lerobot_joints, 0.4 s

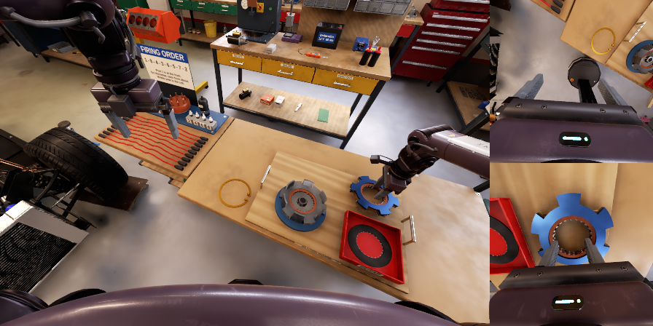R joints 90 58 -122 61 -61 15 29, 504 -515 71, 0 0 -100, 92 -39 0, 51. L joints 152 39 -135 107 -78 42 143, 450 239 405, 0 0 -100, 0 -100 0, 110. Torso joints 872. Base. Camera 132 1 697, 62 2 -78, 3 -100 0
{"right_j1.pos": 89.6, "right_j2.pos": 57.9, "right_j3.pos": -121.6, "right_j4.pos": 60.6, "right_j5.pos": -61.4, "right_j6.pos": 14.9, "right_j7.pos": 29.5, "right_grip.pos": 46, "left_j1.pos": 152.1, "left_j2.pos": 39.1, "left_j3.pos": -135.4, "left_j4.pos": 107.3, "left_j5.pos": -78.4, "left_j6.pos": 42.1, "left_j7.pos": 143.5, "left_grip.pos": 100, "t1.pos": 872.1, "forward.pos": 0.0, "left.pos": 0.0, "turn_left.pos": 0.0}

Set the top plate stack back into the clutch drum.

{"right_j1.pos": 84.3, "right_j2.pos": 55.0, "right_j3.pos": -121.1, "right_j4.pos": 55.9, "right_j5.pos": -57.6, "right_j6.pos": 16.4, "right_j7.pos": 30.0, "right_grip.pos": 46, "left_j1.pos": 152.1, "left_j2.pos": 39.2, "left_j3.pos": -135.4, "left_j4.pos": 107.3, "left_j5.pos": -78.4, "left_j6.pos": 42.1, "left_j7.pos": 143.5, "left_grip.pos": 100, "t1.pos": 872.1, "forward.pos": 0.0, "left.pos": 0.0, "turn_left.pos": 0.0}
